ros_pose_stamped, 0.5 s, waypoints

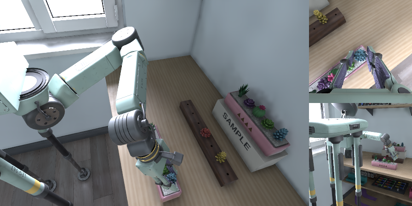R 567 -307 890, 39 -31 -87, -62 -78 0, 35. Base. Camera 447 -439 1423, 24 61 -75, 95 -32 4
pose: {position: {x: 0.5670, y: -0.3071, z: 0.8900}, orientation: {x: 0.912, y: -0.319, z: 0.243, w: 0.083}}
gripper: {position: 0.0348}
base: {forward: 0.0000, left: 0.0000, turn_left: 0.000}

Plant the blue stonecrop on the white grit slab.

pose: {position: {x: 0.5676, y: -0.3069, z: 0.8590}, orientation: {x: 0.912, y: -0.320, z: 0.243, w: 0.083}}
gripper: {position: 0.0311}
base: {forward: -0.0002, left: 0.0001, turn_left: 0.000}
